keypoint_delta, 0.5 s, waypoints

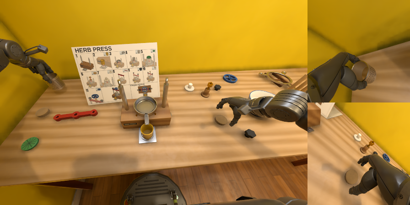R 348 429 294, 0 100 0, -14 0 99, 85, tips 15 -3 124, 24 97 126, 6 96 125, -10 41 66, -22 39 59. L -578 368 500, 0 100 0, 47 0 -88, 66, tips 16 -9 125, 24 -91 128, 6 -88 125, -10 -41 57, -22 -41 52. Base. Head -5 45. Camera 487, 0 76 65, 100 -1 0

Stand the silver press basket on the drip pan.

R500500500500500504501500495t500500500i500500499m500500500r500500500l501500500 L517461493492499512507499486t500481498i500502500m500517497r500498499l500499499 B500500500 E499500
